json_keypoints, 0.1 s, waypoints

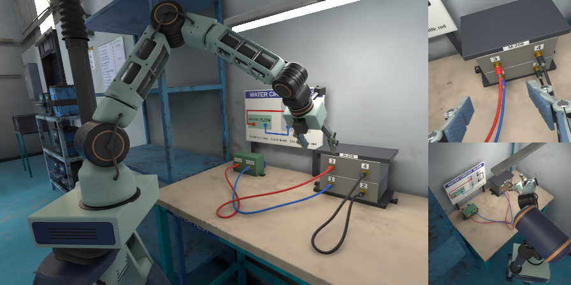R 616 229 224, 42 53 -73, 79 -62 0, 80. Camera 382 -559 426, -12 97 -22, 99 11 -6
{"arm": {"points": [566.1, 164.8, 312.2, 576.8, 259.7, 224.0, 655.7, 198.1, 224.1]}}

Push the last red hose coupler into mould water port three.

{"done": true}
